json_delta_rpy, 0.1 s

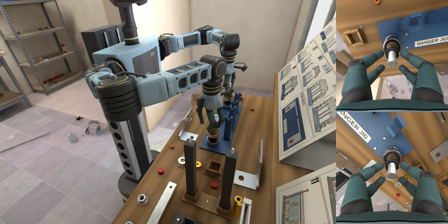R 446 -119 124, 0 0 -100, 76 -66 0, 33, tips 19 -24 131, 19 24 131, -19 24 131, -19 -24 131. L 438 198 124, 0 0 -100, -19 -98 0, 33, tips 19 24 131, 19 -24 131, -19 -24 131, -19 24 131. Base. Camera 584 -653 543, -43 72 -55, 89 45 -10

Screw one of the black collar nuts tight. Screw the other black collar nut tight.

{"right": {"position": {"x": 3.5, "y": -0.5, "z": -0.7}, "rotation": {"roll": 0.0, "pitch": -0.1, "yaw": 11.6}}, "left": {"position": {"x": 1.4, "y": -3.9, "z": 0.2}, "rotation": {"roll": 0.3, "pitch": 0.3, "yaw": 11.6}}}
